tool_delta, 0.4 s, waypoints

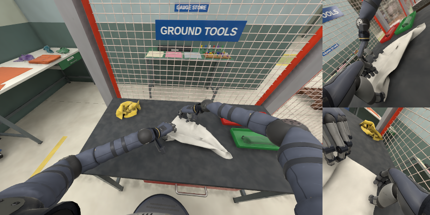R 166 612 494, -2 100 2, -76 -3 64, 33, tips 16 23 125, 21 71 125, 4 71 125, -13 72 122, -28 74 109. L 57 601 358, 26 94 23, -71 34 -62, 56, tips 15 -11 124, 21 -82 126, 4 -82 126, -12 -82 122, -28 -85 109. Base. Head 5 45. Camera 1478, 0 71 71, 100 0 0

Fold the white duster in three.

R494499503500500500502t498498500i500500500m500499500r500500500l500500500 L500501502500500500503t501503500i500500500m499500500r500500500l500500500 B500500500
